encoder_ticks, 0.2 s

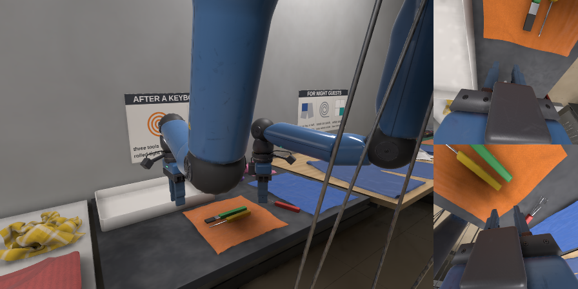R joints -18 -1 101 0 -100 -33, 412 -105 64, 0 0 -100, 79 -62 0, 34. L joints -8 11 91 0 -102 -82, 503 156 91, 0 0 -100, -100 0 0, 30. Torso joints 767. Base. Camera -127 381 388, 84 -50 -20, -51 -86 -4
1838,2036,3200,2047,911,1669,34,1957,2179,3082,2049,883,1115,30,767,0,0,2048

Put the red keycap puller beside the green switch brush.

1873,2019,3220,2047,908,1732,34,1957,2179,3082,2049,883,1115,30,767,0,0,2048
